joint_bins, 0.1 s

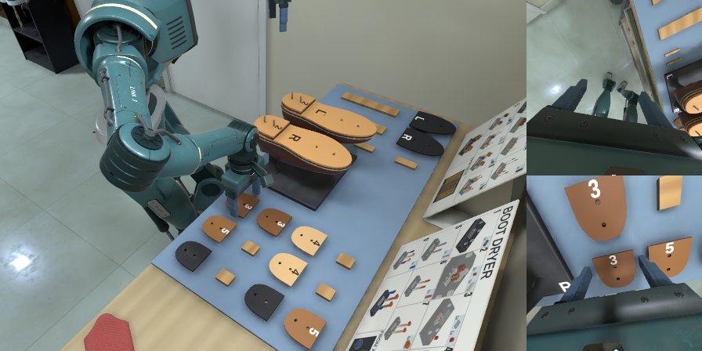R joints 83 75 -119 129 -116 64 -84, 293 -300 40, 1 0 -100, -56 -83 0, 83. L joints 108 59 -95 121 -77 95 -100, 378 230 280, 1 1 -100, 30 -95 0, 92. Torso joints 431. Base. Camera 348 -972 786, -1 72 -70, 100 1 0

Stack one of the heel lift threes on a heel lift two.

126 127 128 127 127 127 129 193 128 128 128 128 128 128 128 214 128 128 128 128
